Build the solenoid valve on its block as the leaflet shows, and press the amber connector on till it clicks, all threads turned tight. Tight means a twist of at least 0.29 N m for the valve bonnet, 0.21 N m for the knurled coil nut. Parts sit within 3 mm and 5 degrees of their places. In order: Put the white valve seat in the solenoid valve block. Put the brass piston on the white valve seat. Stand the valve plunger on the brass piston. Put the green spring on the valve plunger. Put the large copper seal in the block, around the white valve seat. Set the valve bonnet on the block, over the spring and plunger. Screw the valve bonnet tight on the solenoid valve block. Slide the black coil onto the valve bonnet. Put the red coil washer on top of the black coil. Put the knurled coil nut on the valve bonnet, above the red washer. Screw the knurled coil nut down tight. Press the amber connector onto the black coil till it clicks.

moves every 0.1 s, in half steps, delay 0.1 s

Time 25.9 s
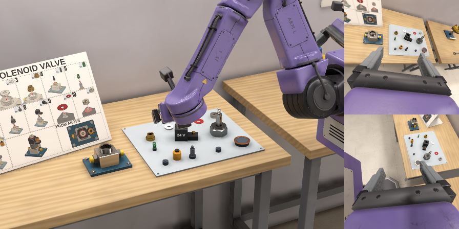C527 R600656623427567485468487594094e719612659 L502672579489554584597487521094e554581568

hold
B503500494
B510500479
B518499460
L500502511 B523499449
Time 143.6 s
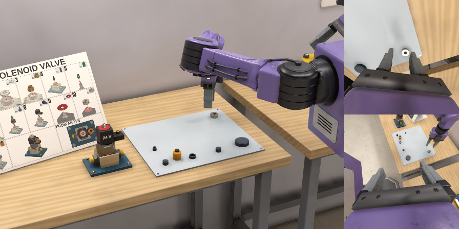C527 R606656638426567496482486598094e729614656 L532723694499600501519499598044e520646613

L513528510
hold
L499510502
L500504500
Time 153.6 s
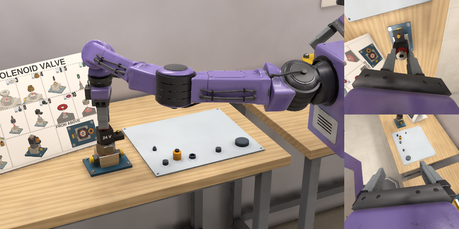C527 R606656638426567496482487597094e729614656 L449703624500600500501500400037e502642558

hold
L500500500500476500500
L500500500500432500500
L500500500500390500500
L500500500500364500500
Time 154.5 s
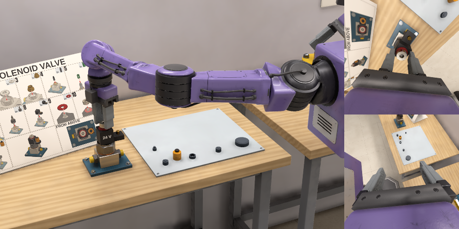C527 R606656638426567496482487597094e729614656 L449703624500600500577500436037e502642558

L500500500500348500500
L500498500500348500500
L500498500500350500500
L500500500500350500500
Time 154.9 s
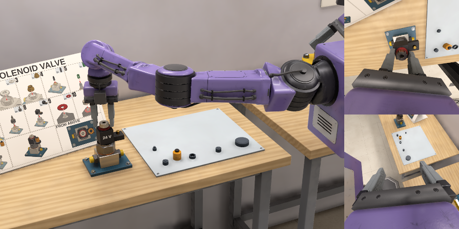C527 R606656638426567496482487597094e729614656 L449703624500600500599500513037e502643559

L500500500500350500500
L500500500500348500500
L500500500500348500500
L502500501500348500500
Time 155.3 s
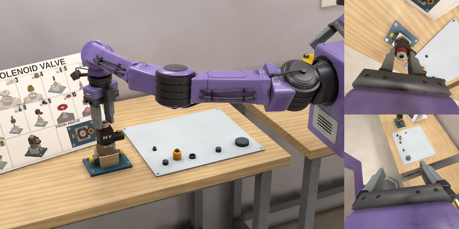C527 R606656638426567496482487597094e729614656 L449703624500600500558500581037e502643559

L502500501500350500500
L502500501500350500500
L501500498498350499500
L501500498498348499500
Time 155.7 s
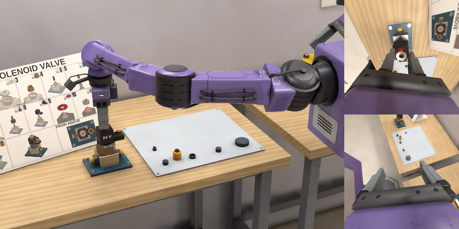C527 R606656638426567496482487597094e729614656 L449703624500600500470500595037e502643558

L500500500500348500500
L500498500500348500500
L500498500500348500500
L500498500500350500500
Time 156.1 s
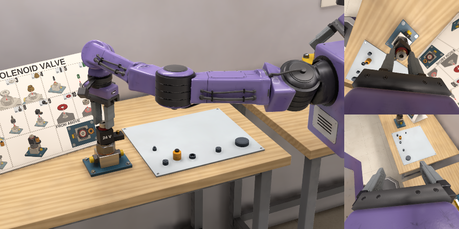C527 R606656638426567496482487597094e729614656 L449703624500600500410500543037e502643558

L500500500500350500500
L500500500500350500500
L500500500500372500500
L500500500500416500500
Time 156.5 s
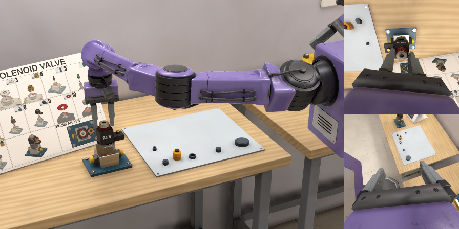C527 R606656638426567496482487597094e729614656 L449703624500600500404500473037e502643558

hold
hold
hold
hold
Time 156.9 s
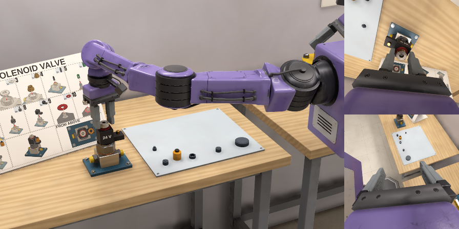C527 R606656638426567496482487597094e729614656 L449703624500600500420500440037e502643558

L503500499500500500487
hold
hold
hold
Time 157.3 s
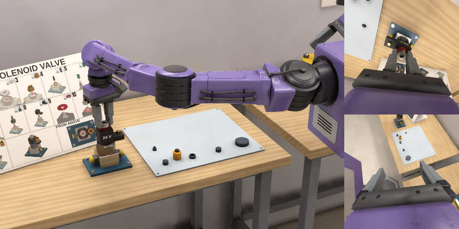C527 R606656638426567496482487598094e729614656 L449703624500600500420500440027e502643558

L500500500500508500496
L500500500500546500500
L500500500500590500500
L500500500500626500500
L500500500500642500500
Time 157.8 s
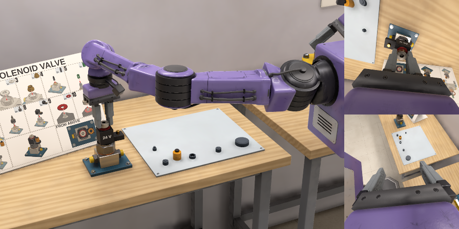C527 R606656638426567496482487598094e729614656 L449703624500600500407500464027e502643558

L501500498500648500500
L500500500500650500500
L500500500500652500500e498504499
L500500500500652500500
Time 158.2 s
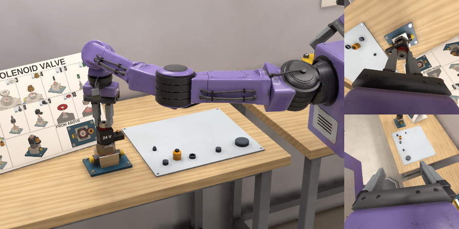C527 R606656638426567496482487598094e729614656 L449703624500600500405500532027e502643558

L498500499500652500500
L498500499500652500500
L498500499500652500500
L498500499500650500500
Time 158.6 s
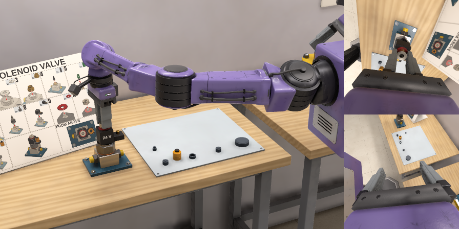C527 R606656638426567496482487597094e729614656 L449703624500600500459500591027e502643558

L498500499500650500500
L498500499500650500500
L497500501502652501500
L497500501502652501500
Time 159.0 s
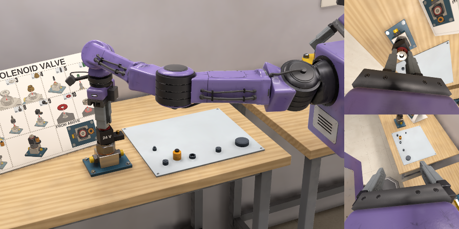C527 R606656638426567496482487597094e729614656 L449703623500600500539500592027e502643559

L497500501502652501500
L499500502500652500500
L499500502500652500500
L499500502500652500500
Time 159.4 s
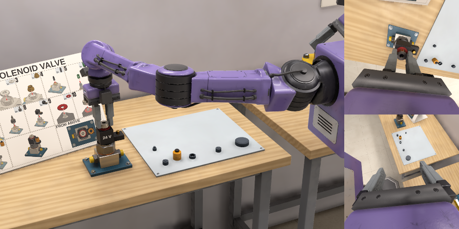C527 R606656638426567496482486597094e729614656 L449703623500600500594500534027e502642558

L499500502502652501500
L499500502500652500500
L499500502500652500500
L500500500500650500500
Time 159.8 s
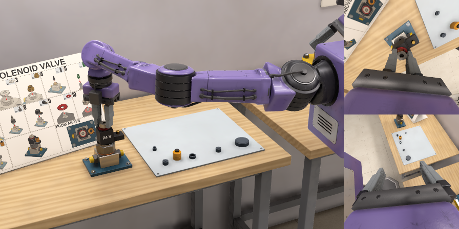C527 R606656638426567496482486597094e729614656 L449703623500600500589500454027e502642558

L500500500500650500500
L502500501500644500500
L502500501500606500500
L502500501500562500500
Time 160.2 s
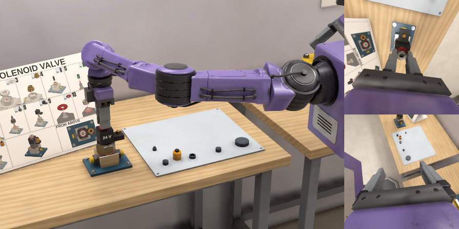C527 R606656638426567496482487597094e729614656 L449703623500600500519500402027e502642558

hold
hold
hold
hold
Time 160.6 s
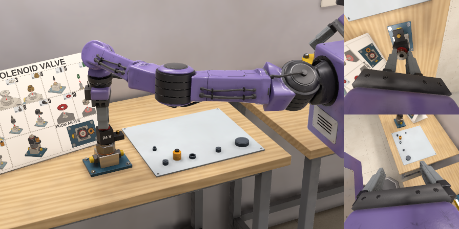C527 R606656638426567496482487597094e729614656 L449703623500600500501500400027e502642558

L502500501500500500510
hold
hold
hold
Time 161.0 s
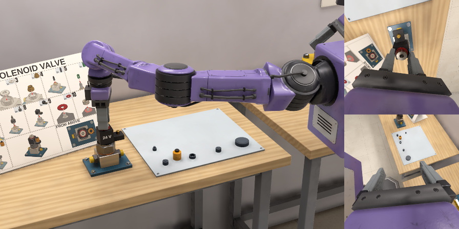C527 R606656638426567496482487597094e729614656 L449703624500600500501500400037e502642558

L498500499500474500500
L498500499500430500500
L500500500500390500500
L500498500500364500500e498508499
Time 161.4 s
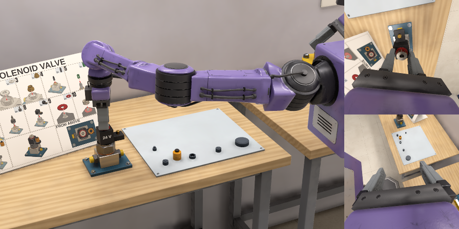C527 R606656638426567496482487597094e729614656 L449703624500600500512500401037e502642559

L500498500500354500500
L500500500500350500500
L501500498500348500500
L500500500500348500500
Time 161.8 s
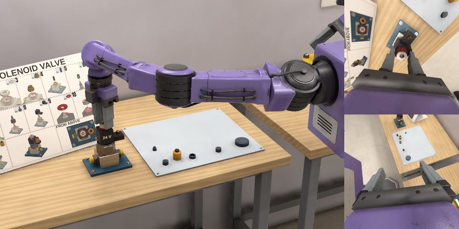C527 R606656638426567496482487597094e729614656 L449703624500600500577500436037e502642559

L500500500500348500500
L500500500500350500500
L502500501500350500500
L502500501500350500500
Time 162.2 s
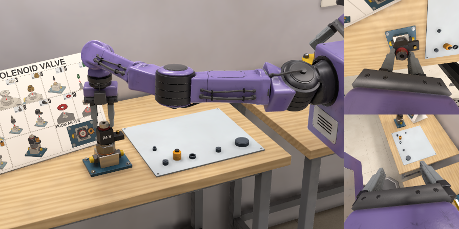C527 R606656638426567496482487597094e729614656 L449703624500600500599500513037e502643559

L500500500500348500500
L500500500500348500500
L500500500500348500500
L500500500500350500500
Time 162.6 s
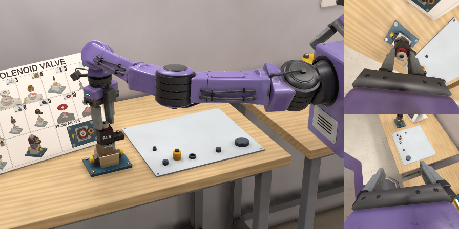C527 R606656638426567496482487597094e729614656 L449703624500600500558500581037e502643559

L500498500500350500500
L501498498500350500500
L501498498500348500500
L501500498498348499500
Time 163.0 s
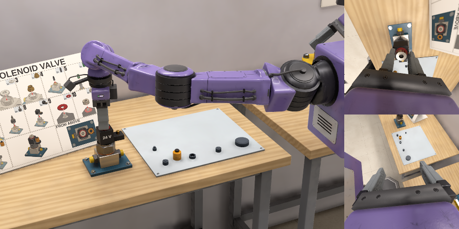C527 R606656638426567496482487597094e729614656 L449703624500600500480500598037e502643558

L500500500498348499500
L502500501498348499500
L501500503500350500500
L502500501500350500500
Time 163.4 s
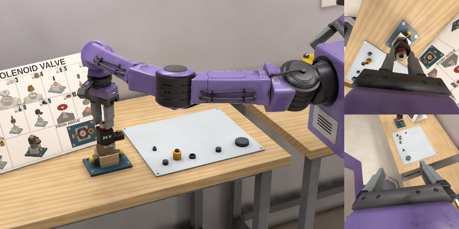C527 R606656638426567496482487597094e729614656 L449703623500600500415500552037e502643559

L500500500500350500500
L500500500500348500500
L500500500500372500500
L500500500500416500500
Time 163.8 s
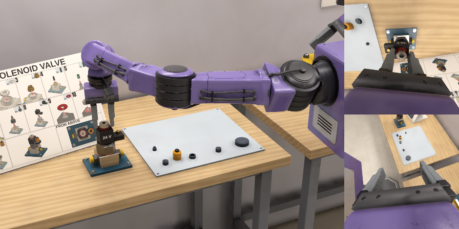C527 R606656638426567496482486597094e729614656 L449703624500600500404500473037e502643558

hold
hold
hold
hold
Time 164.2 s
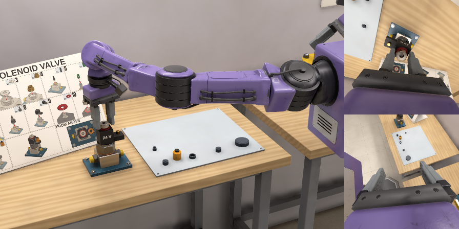C527 R606656638426567496482487597094e729614656 L449703624500600500420500440037e502643558

L500500500500500500487
hold
hold
hold
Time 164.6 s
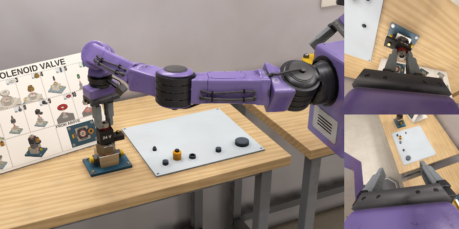C527 R606656638426567496482487597094e729614656 L449703624500600500420500440027e502643558

L500498500500508500500
L500498500500546500496
L500500500500590500500
L500500500500626500500
L501500498500644500500
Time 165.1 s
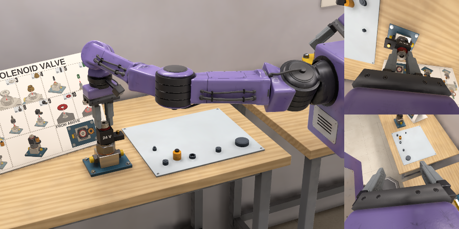C527 R606656638426567496482487598094e729614656 L449704624500600500407500464027e502643559

L501500498500648500500
L500500500500650500500
L500500500500650500500
L500500500500652500500
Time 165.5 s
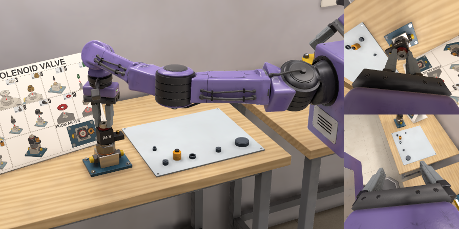C527 R606656638426567496482487598094e729614656 L449704624500600500405500532027e502643559

L498500499500652500500e500506496
L498500499500652500500
L498500499500652500500
L498500499500650500500
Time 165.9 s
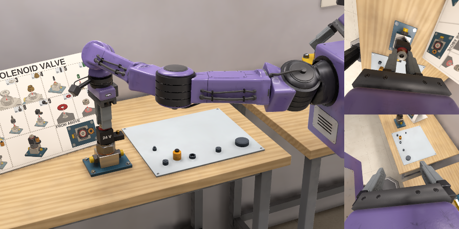C527 R606656638426567496482487597094e729614656 L449704624500600500459500591027e502643559

L498500499500650500500
L498500499500650500500
L497500501500652500500
L497500501500652500500
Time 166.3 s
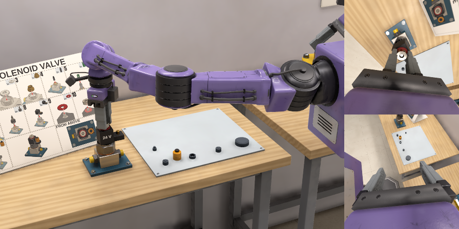C527 R606656638426567496482487597094e729614656 L449704623500600500539500592027e502643558

L497500501502652501500
L499500502502652501500
L499500502502652501500
L499500502500652500500
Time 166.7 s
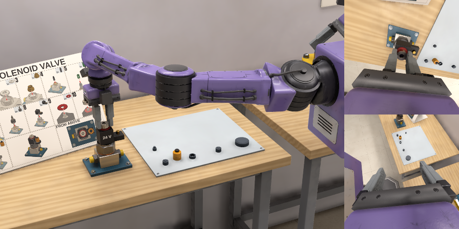C527 R606656638426567496482486597094e729614656 L449704623500600500594500534027e502643558

L499500502500652500500
L499500502500650500500
L499500502500650500500
L500500500500650500500
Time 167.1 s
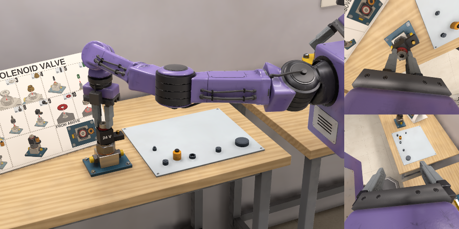C527 R606656637426567496482486597094e729614656 L449704623500600500589500454027e502642558

L500500500500652500500
L502500501500644500500
L502500501500606500500
L502500501500562500500
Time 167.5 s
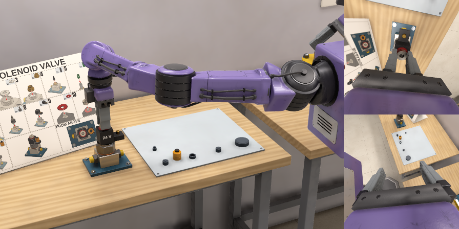C527 R606656638426567496482487597094e729614656 L449704623500600500528500404027e502642558

hold
hold
hold
hold
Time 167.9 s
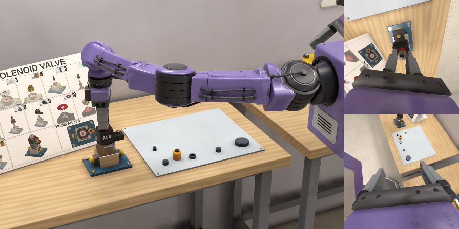C527 R606656638426567496482487597094e729614656 L449704623500600500501500400027e502642558

L502500501500500500510
hold
hold
L500498500
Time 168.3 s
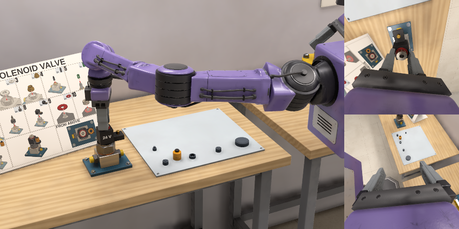C527 R606656638426567496482487597094e729614656 L449704624500600500501500400037e502642558

L498498499500474500500
L498498499500430500500
L500500500500390500500
L502500501500364500500
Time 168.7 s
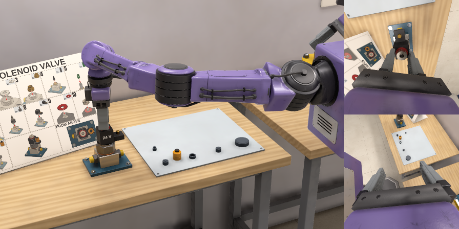C527 R606656638426567496482487597094e729614656 L449704624500600500512500401037e502642559

L502500501500354500500
L500500500500350500500
L500500500500348500500
L500500500500348500500
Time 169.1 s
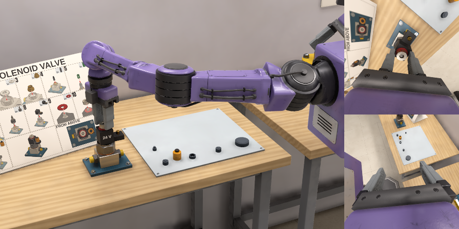C527 R606656638426567496482487597094e729614656 L449704624500600500583500444037e502642559

L500498500500348500500
L500498500500350500500
L500500500500350500500
L500500500500350500500
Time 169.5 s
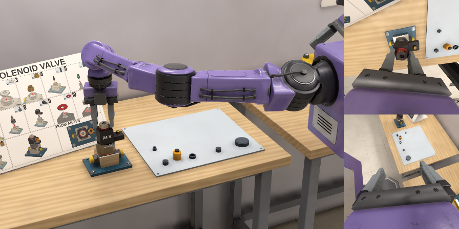C527 R606656638426567496482487597094e729614656 L449704624500600500597500523037e502642559

L501500498500348500500
L500500500500348500500
L502500501500348500500
L502500501500350500500
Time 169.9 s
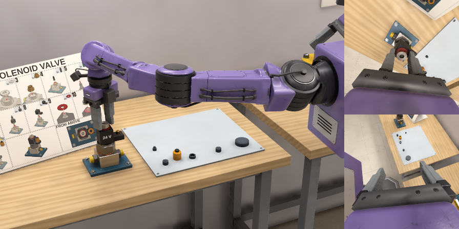C527 R606656638426567496482487597094e729614656 L449704623500600500558500581037e502642559

L502498501500350500500
L500500500500350500500
L500500500500348500500e498506499
L501500498498348499500
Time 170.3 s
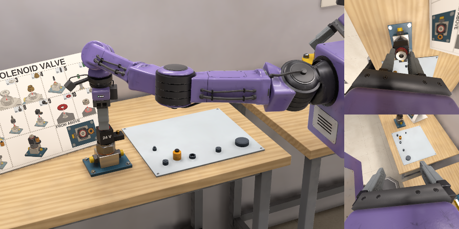C527 R606656638426567496482487597094e729614656 L449704624500600500470500596037e502643558

L501500498498348499500
L500500500500348500500
L500500500500350500500
L500500500500350500500
